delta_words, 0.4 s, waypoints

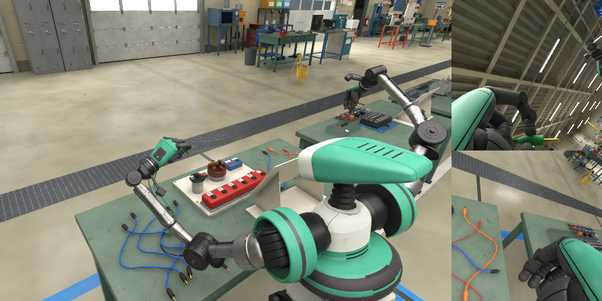R 602 456 1281, -1 100 1, -6 -1 100, 27, tips 15 26 124, 21 68 126, 4 68 125, -12 69 122, -28 71 109. L -128 507 930, 52 26 81, -42 91 -2, 0, tips 16 -34 107, 26 -53 108, 6 -45 62, -10 -43 56, -22 -42 51. Base. Camera 917, 2 48 88, 100 -4 0

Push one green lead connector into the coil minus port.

R right 0 open 1t500500500i500500500m500500500r500501500l500500500 L left 3 down 31 away 36 tipnear 3 ccw 20 tipleft 15t503487493i494509494m500500500r500501500l501500500
